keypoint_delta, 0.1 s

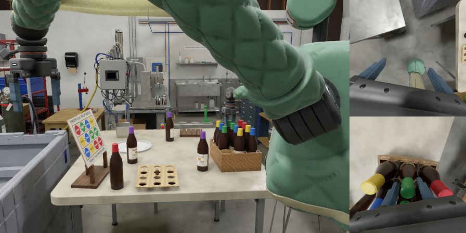R 366 446 1878, 0 100 1, 91 0 42, 48. L -370 121 766, 0 100 0, 44 0 90, 110. Base. Camera 667, 0 20 98, 100 1 0

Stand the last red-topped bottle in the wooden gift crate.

R500477500 L500500501 B500500500
